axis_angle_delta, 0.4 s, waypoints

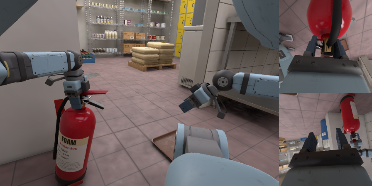R 466 226 450, 12 66 -74, -98 21 3, 58. L 310 641 445, 6 -5 -100, 98 22 4, 48. Camera -163 219 719, 88 31 -35, 34 -94 4

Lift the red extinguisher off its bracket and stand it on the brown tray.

right position: -6.5 6.0 -1.9; rotation: 0.38 -0.18 0.91 22.3
left position: 2.9 -14.4 -4.5; rotation: 0.98 0.18 0.00 17.7; gripper: 3.8
